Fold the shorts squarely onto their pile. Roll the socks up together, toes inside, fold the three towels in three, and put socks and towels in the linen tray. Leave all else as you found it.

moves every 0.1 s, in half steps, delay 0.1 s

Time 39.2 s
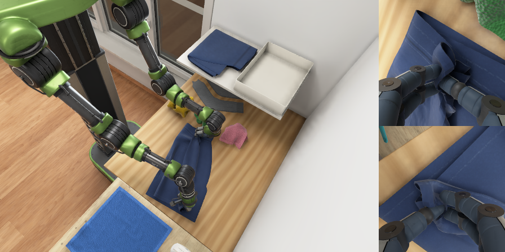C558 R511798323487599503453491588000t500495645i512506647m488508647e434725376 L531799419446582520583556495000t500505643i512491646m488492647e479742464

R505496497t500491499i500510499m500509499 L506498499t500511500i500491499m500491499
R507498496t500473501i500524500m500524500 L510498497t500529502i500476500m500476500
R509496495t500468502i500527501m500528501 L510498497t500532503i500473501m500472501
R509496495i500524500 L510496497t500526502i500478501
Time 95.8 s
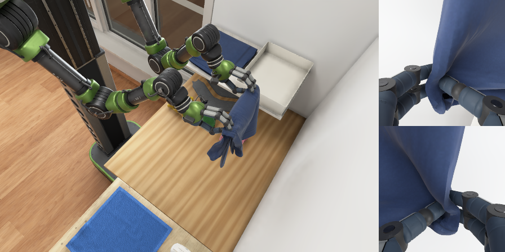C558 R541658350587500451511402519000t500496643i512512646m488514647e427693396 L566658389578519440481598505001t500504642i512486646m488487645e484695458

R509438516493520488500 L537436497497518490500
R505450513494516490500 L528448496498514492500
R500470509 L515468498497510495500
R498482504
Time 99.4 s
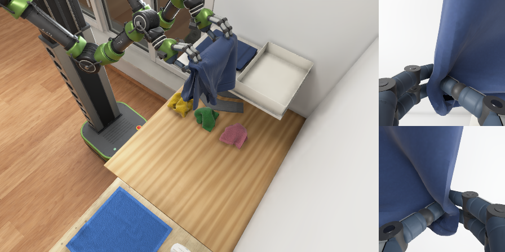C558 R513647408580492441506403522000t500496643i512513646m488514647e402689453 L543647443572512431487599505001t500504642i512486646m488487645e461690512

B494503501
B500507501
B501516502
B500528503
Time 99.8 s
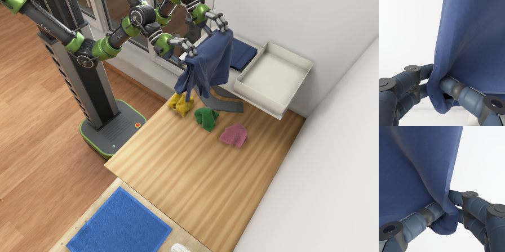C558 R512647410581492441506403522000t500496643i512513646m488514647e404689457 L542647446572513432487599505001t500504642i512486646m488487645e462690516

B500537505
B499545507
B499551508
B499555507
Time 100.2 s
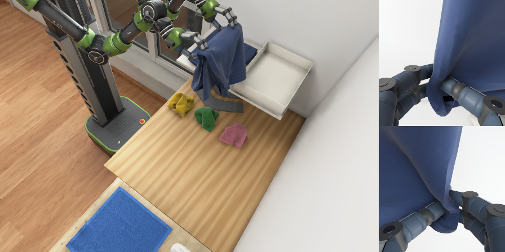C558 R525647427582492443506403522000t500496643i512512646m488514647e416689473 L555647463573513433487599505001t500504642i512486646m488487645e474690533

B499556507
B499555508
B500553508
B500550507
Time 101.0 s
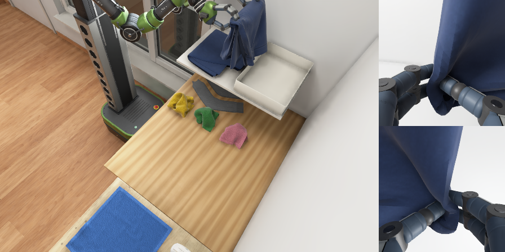C558 R556647469584492446505403523000t500496643i512513646m488514647e443689508 L584647506576513436487599504001t500504642i512486646m488487645e499690570

hold
hold
hold
hold
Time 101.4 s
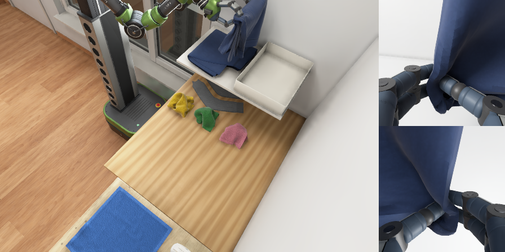C558 R558647470584492446505403522000t500496643i512513646m488514647e444689509 L585647508576513436487599504001t500504642i512486646m488487645e500690571

hold
hold
hold
hold
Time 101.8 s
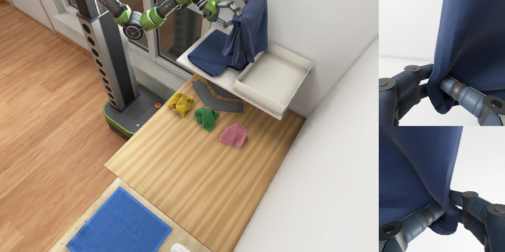C558 R558647471584492447505403523000t500496643i512513646m488514647e445689509 L586647509576513436487599504001t500504642i512486646m488487645e500690572

hold
hold
hold
hold
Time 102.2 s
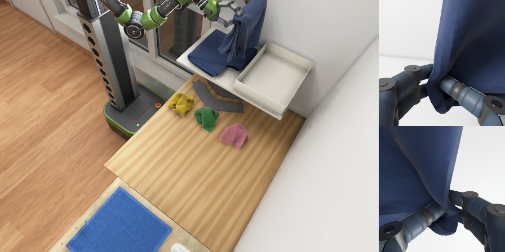C558 R558647471584492447505403522000t500496643i512513646m488514647e445689509 L585647508576513436487599504001t500504642i512486646m488487645e500690572

hold
hold
L496498502
hold
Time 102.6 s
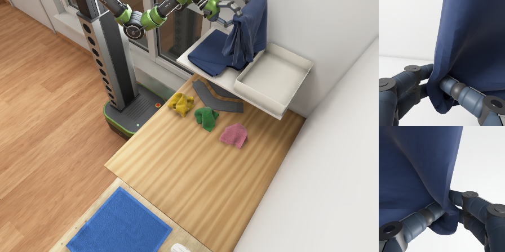C558 R558647471584492447505403522000t500496643i512513646m488514647e445689509 L586647508576513436487599504001t500504642i512486646m488487645e500690572

hold
hold
hold
hold
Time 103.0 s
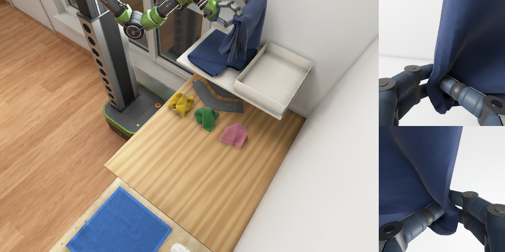C558 R558647471584492447505403522000t500496643i512513646m488514647e445689509 L585647508576513436487599504001t500504642i512486646m488487645e500690572

hold
hold
hold
hold
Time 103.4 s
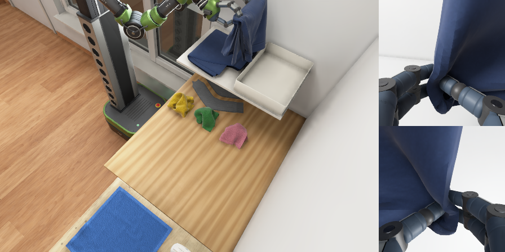C558 R558647471584492447505403522000t500496643i512512646m488514647e445689509 L585647508576513436487599504001t500504642i512486646m488487645e500690572

hold
hold
hold
hold
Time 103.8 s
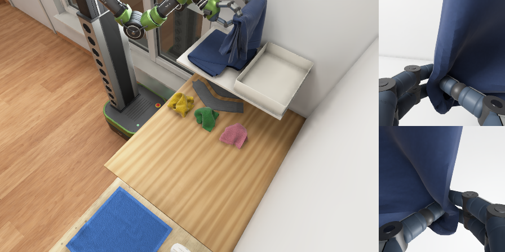C558 R558647471584492447505403522000t500496643i512513646m488514647e445689509 L585647508576513436487599504001t500504642i512486646m488487645e500690572

hold
hold
hold
hold
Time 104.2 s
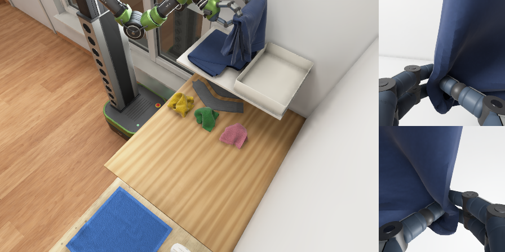C558 R558647471584492447505403522000t500496643i512512646m488514647e445689509 L585647508576513436487599504001t500504642i512486646m488487645e500690572

hold
hold
hold
R503500496 L503500496
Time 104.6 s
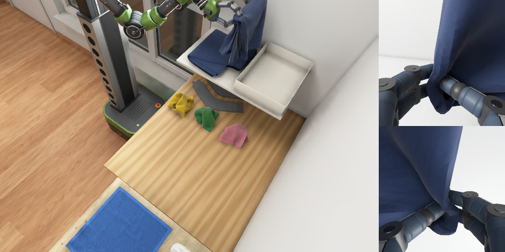C558 R558647471584492447505403522000t500496643i512513646m488514647e445689509 L585647508576513436487599504001t500504642i512486646m488487645e500690572

R509504491501500502500 L512502492
R520508486504500503500 L523508487
R530512484504500505500 L530514484503500501500
R533516482505500506500 L533518482
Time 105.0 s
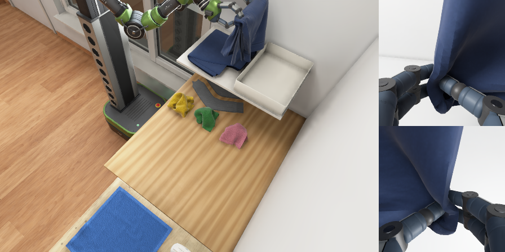C558 R560648469584493446506403521000t500496643i512513646m488514647e447688508 L588648507576513436487599504001t500504642i512486646m488487645e501689571

R533522482506500508500 L533524482504500503500
R524530486507500510500 L526532485502500504500
R515536490509500509500 L516536492502500504500
R503540496509500509500 L504540498502500504500
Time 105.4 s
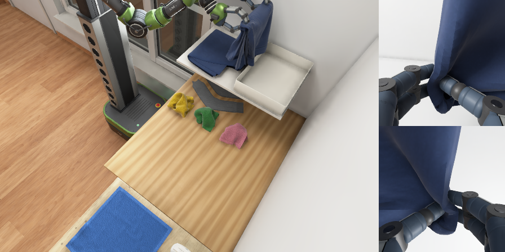C558 R567653467584500446511402518000t500496643i512512646m488514647e450685507 L594653504576515436485599506001t500504642i512486646m488487645e502688571

R492542502507500510500 L493542503504500503500
R486542507507500510500 L486544507
R483544510507500510500 L483546510
R481544511506500508500 L481544511501500502500
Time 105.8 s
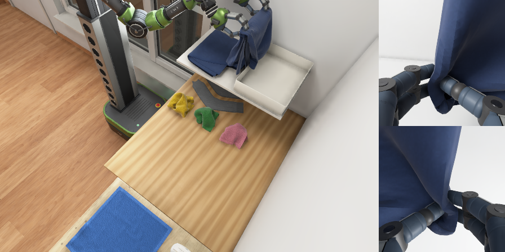C558 R566660467584507446517402514000t500496643i512512646m488514647e449686507 L594661504575518437483598507001t500504642i512486646m488487645e499691573

R479544512506500508500 L479544512502500504500
R476540514505500506500 L476540514
R472540516504500505500 L475538517
R471536518504500505500 L471536518503500501500
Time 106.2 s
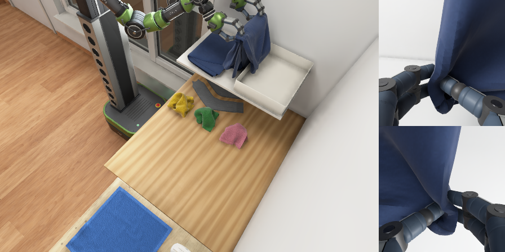C558 R563669470584513447521403510000t500496643i512512646m488514647e445689508 L590669507575519437481598508001t500504642i512486646m488487645e494695576

R467534520 L468534522
R467532523504500503500 L467532523503500501500
R465530524504500503500 L465530524501500502500
R465530524504500505500 L465528524501500502500
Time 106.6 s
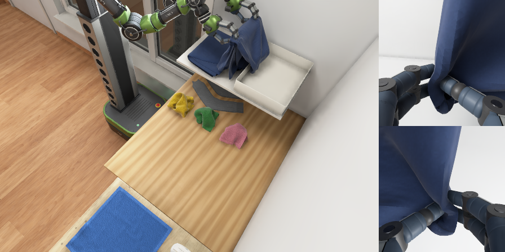C558 R558675473583515447523403508000t500496643i512512646m488514647e440693509 L585675510575521437481598509001t500504642i512486646m488487645e488699580

R465526524 L463528524
R463526524502500504500 L464526526501500502500
R463524524502500504500 L464524526
R468522522 L468520522
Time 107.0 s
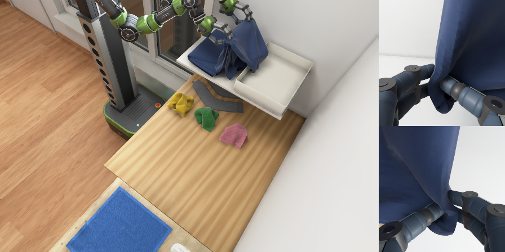C558 R552680477583518447526404507000t500496643i512512646m488514647e435696511 L580680515575522437479597509001t500504642i512486646m488487645e482702584

R475516517 L475516517503500501500
R483510510
L491504504
hold
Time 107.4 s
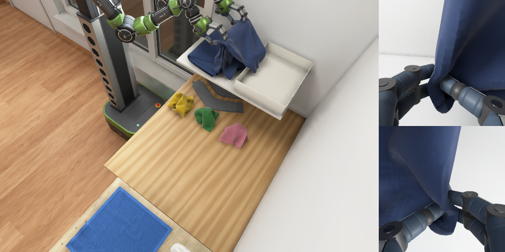C558 R549682480583519448526404507000t500496643i512512646m488514647e432698512 L577682517575523437479597510001t500504642i512486646m488487645e479704585

hold
hold
hold
hold
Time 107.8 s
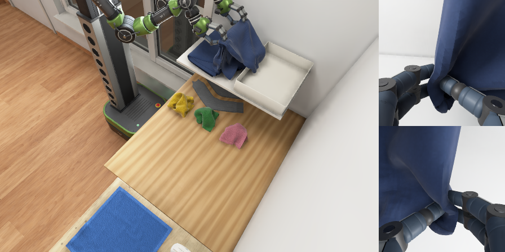C558 R549682480583519448526404507000t500496643i512512646m488514647e432698512 L577682517574523437479597511001t500504642i512486646m488487645e479704585

hold
R495498498 L496496500
hold
L496496500
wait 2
R491504504501500502500 L489502505
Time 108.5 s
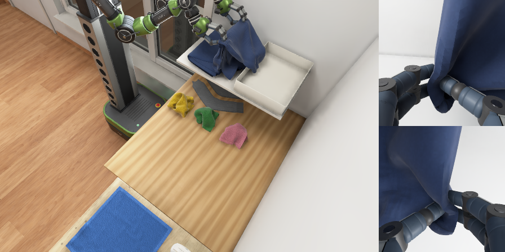C558 R549682479583519448526404507000t500496643i512512646m488514647e432698512 L577682517574523437479597511001t500504642i512486646m488487645e479704585

R484510508 L485510510
R476518516504500503500 L475518517501500502500
R467524520 L470524521
R465528524504500503500 L465528524502500504500
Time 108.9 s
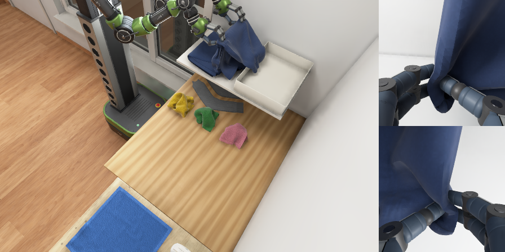C558 R546685481583521448528404506000t500496643i512512646m488514647e429699512 L574685519574524437478597511001t500504642i512486646m488487645e476705588

R463530524504500505500 L463530524502500504500
R464530526 L464530526504500503500
R463532524503500505500 L464532526504500503500
R465532524503500505500 L466530525504500503500
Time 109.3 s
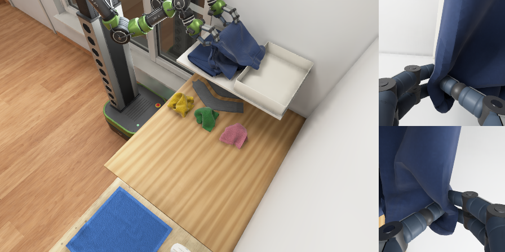C558 R540690486582524448530405504000t500496643i512512646m488514647e424702514 L568690523574526438476596512001t500504642i512486646m488487645e469707592

R465532524504500505500 L465532524504500505500
R465532524504500505500 L465532524
R465534524504500505500 L465532524503500505500
R465532524504502505500 L465534524503500505500
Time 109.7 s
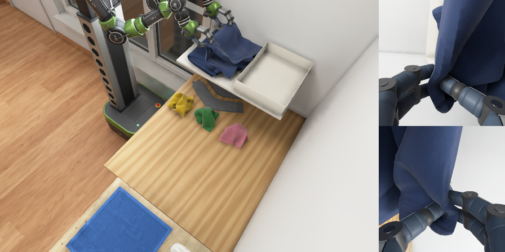C558 R535696489582527449533406502000t500496643i512512646m488514647e418704514 L562696527573529438474595514001t500504642i512486646m488487645e463708596

R466532525504502505500 L465532524504500505500
R466532525505500506500 L466534525504500505500
R467536523505500506500 L466534525504500505500
R467536523505500506500 L467534523505500506500
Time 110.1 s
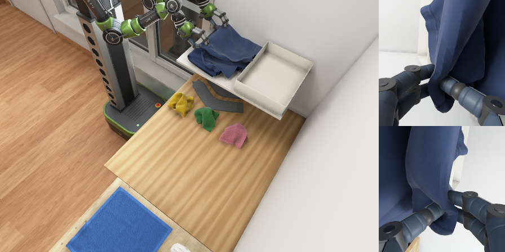C558 R530702494580531449536407499000t500496643i512512646m488514647e413705515 L557702531572533439471594516001t500504642i512486646m488487645e456709599

R467536523503500507500 L467534523505500506500
R467534523503500507500 L467536523506500508500
R468534522504500505500 L468534522506500508500
R473530517504500505500 L474530519505500506500
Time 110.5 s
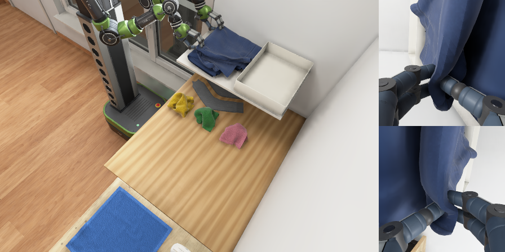C558 R525708497579536450539408497000t500496643i512512646m488514647e408707515 L552708534571538440467592519001t500505642i512486646m488487645e451709603

R480524514 L480524514505500506500
R486516509502500504500 L486514509
hold
hold
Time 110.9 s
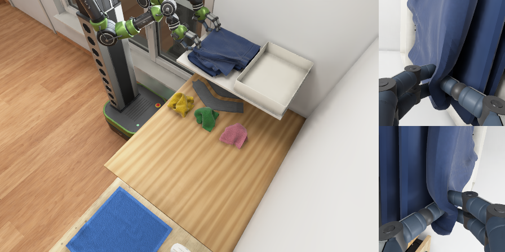C558 R522712499578538450541409496000t500496643i512512646m488514647e406707515 L549712536570541441464591521001t500505642i512486646m488487645e449709604

L496500502
hold
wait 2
R495498503 L495498503
R493500503 L494500505
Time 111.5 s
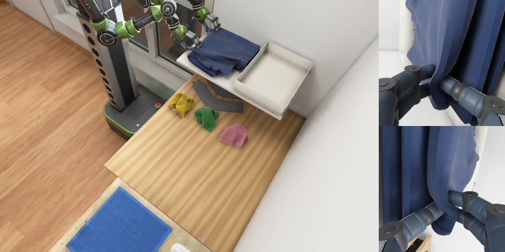C558 R522712499578538450541409496000t500496643i512512646m488514647e406707515 L549712536570541441464591521001t500505642i512486646m488487645e448709604

R487502506 L490502507
R486502507 L486502509
R484502508 L485502511
R483504510 L485502511
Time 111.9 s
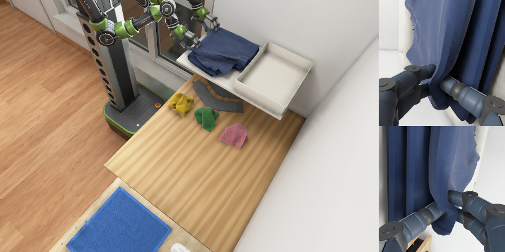C558 R521712500578538451541409496000t500496643i512512646m488514647e405708515 L548712537569541441464591521001t500505642i512486646m488487645e447709605

R485504510 L487502511
R487502506 L488502508
hold
hold
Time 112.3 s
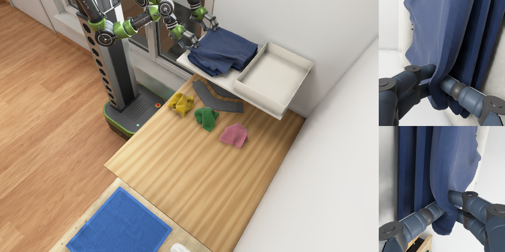C558 R519713501578538450541409496000t500496643i512512646m488514647e403708515 L546713539570541441464591521001t500505642i512486646m488487645e445709606

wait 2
R496496502i500479490 L496496502m500519491
R496494502t500514491i500487494m500484493 L496494502t500488493i500514494m500512495
Rt500494500i500502499m500500498 Lt500507501i500499499m500498500
Rt500478502i500513501m500511500 L498494501t500521503i500489500m500487501
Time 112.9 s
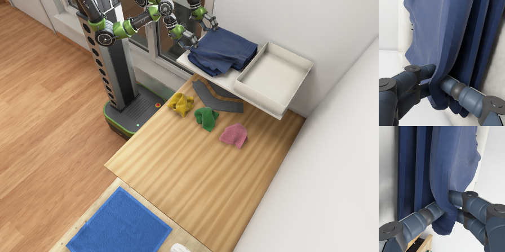C558 R519713501578538450541409496001t500495643i512513646m488514647e403708515 L546713539569541441464591521001t500505642i512486646m488487645e445709606

R496496500t500476502i500515501m500514500 Lt500523503i500486501m500485502
Rt500479502i500513501m500514501 Lt500522502i500486501m500485501
Ri500506500m500506500 Lt500518502i500493501m500494501
Rt500489502 L496504502t500517502i500498500m500499500
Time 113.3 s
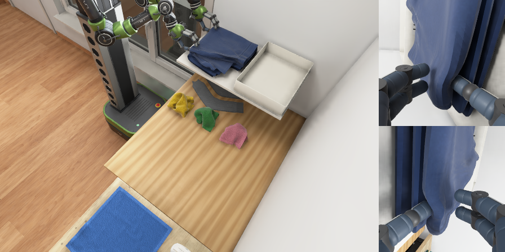C558 R519712501578537450541409496031t500478644i512526646m488526646e403708515 L546711539570541441465591521031t500521644i512474646m488473647e445709606

R493506503t500489502 L491506504t500516502
R486504509t500489502 L486506509t500516502
R476504516t500489502 L476506516t500516502
R470502521t500488502 L468506522t500517503
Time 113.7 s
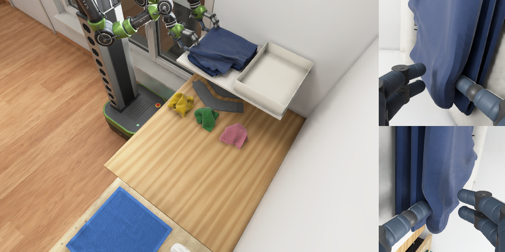C558 R517712502578538450541409496035t500475645i512527646m488527646e402708516 L545711540570541441465591521036t500526644i512473646m488473647e444709607

R466502525t500489502 L466504525
R466500525t500494501 L465500524t500507502
R465496524t500504499 L465496524t500492500
R462496523t500507499 L462496523t500489499
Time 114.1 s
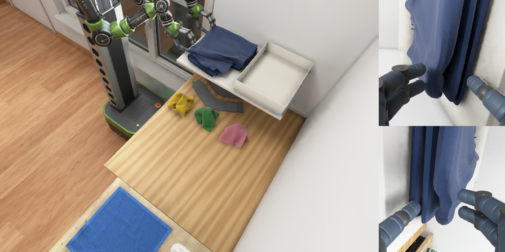C558 R513712506578538450541409496045t500465646i512527646m488527646e398709515 L540712543569541441464591521049t500539647i512473646m488473647e437708610

R460496523 L460494523t500490499
R459496522t500504500 L460494523
R461498521 L462496523
R462496518 L463496520
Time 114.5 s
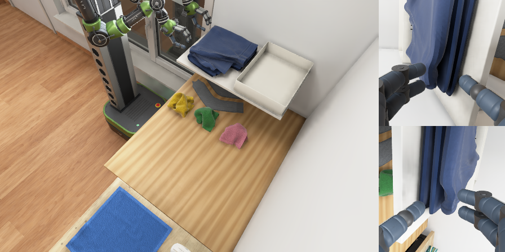C558 R506712509578538451541409496038t500472645i512527646m488527646e393709515 L534711547569541441464591521039t500529646i512473646m488473647e430706613

R462498518 L463498520
R462496518 L463496520
R467498518 L468496517
R473498513 L474496515
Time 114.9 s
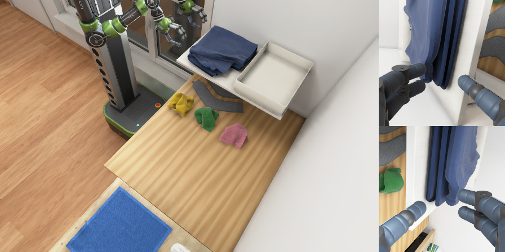C558 R500711512578538451541409496037t500472646i512527646m488527646e389709514 L528711550569541441464591521038t500528646i512473646m488473647e424704616

R484498508
L491500504
hold
hold
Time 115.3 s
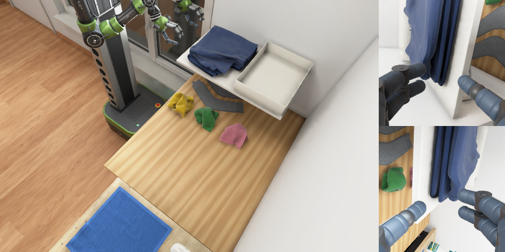C558 R498711514578538451541409496037t500472646i512527646m488527646e388709513 L526711552570541441464591521038t500528646i512473646m488473647e422703617

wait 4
R498500501 L498500501
hold
hold
R498502501 L499502498
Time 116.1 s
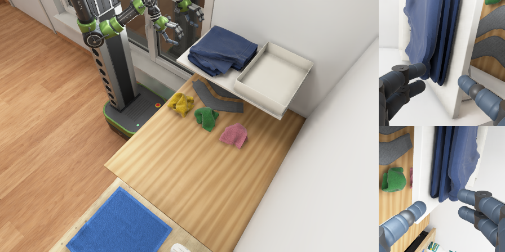C558 R498711514578538450541409496037t500472646i512527646m488527646e388709513 L526711552570541441464591521038t500528646i512473646m488473647e422703617

R498510501e500510500 L497510499e500512500
R498522501e500524500 L497522499e500524500
R498538501e500540500 L498538501e499540498
R498550501e497548499 L498550501e499548498
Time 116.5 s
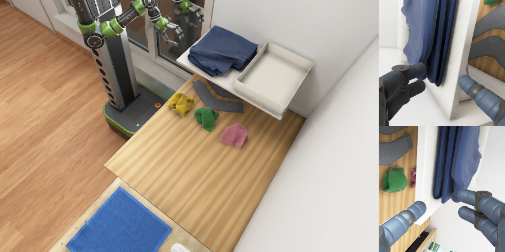C558 R498714514578538451541409496037t500472646i512527646m488527646e388712513 L526714552569541441464591521038t500528646i512473646m488473647e422706618

R497562499e495552498 L498562501e496552500
R497564499e495554498 L498564501e496552502
R497560499e495554498 L498560501e498554501
R498554501e497554499 L498554501e500554500
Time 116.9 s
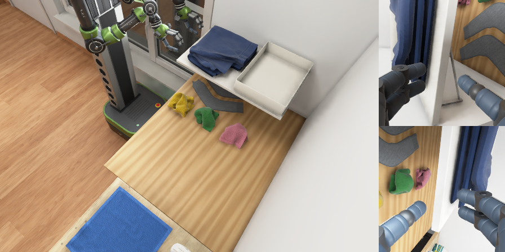C558 R498725514578538450541409496037t500472646i512527646m488527646e387721513 L526725552569541441464591521038t500528646i512473646m488473647e421715618

R498552501e500554500 L497552499e500554500
R498554501e500554500 L497554499e500554500
R498552501e500554500 L498552501e502554499
R498552501e500554500 L498552501e501554497
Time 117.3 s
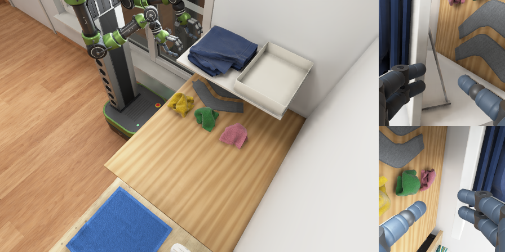C558 R498735514578538450541409496037t500472646i512527646m488527646e387730513 L526735552569541441464591521038t500528646i512473646m488473647e421724618

R498550501e500554500 L498550501e501554497
R499550498e500554500 L497550499e502554499
R499552498e499554498 L498552501e500554500
R497554499e497554499 L498554501e500554500
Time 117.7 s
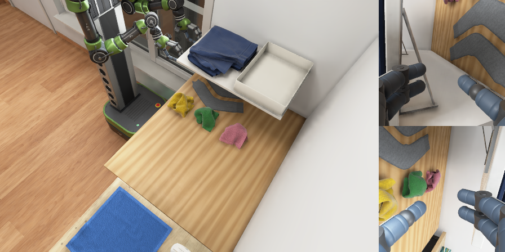C558 R498743514578538451541409496037t500472646i512527646m488527646e387739513 L526743552569541441464591521038t500528646i512473646m488473647e421733618

R498552501e500554500 L498552501e502554499
R498552501e500554500 L497552499e502554499
R498550501e500554500 L499550498e502554499
R498544501e503554501 L500544500e504554498
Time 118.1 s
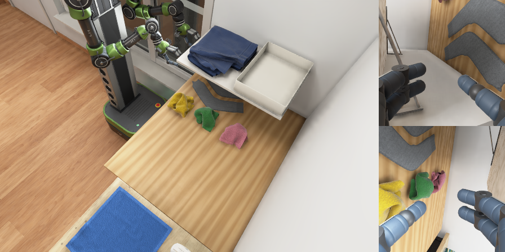C558 R498752514578538451541409496037t500472646i512527646m488527646e387748513 L526752552569541441464591521038t500528646i512473646m488473647e421742618

R498532501e503546501 L498532501e505548496
R498518501e503530501 L498518501e503532496
hold
hold
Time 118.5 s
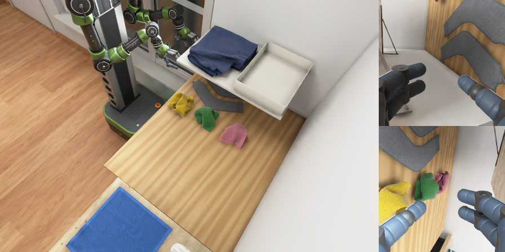C558 R498756514578538451541409496037t500472646i512527646m488527646e388754513 L526756552570541441464591521038t500528646i512473646m488473647e422748617

hold
hold
B501496500
B504489499
R498500496 B507480498
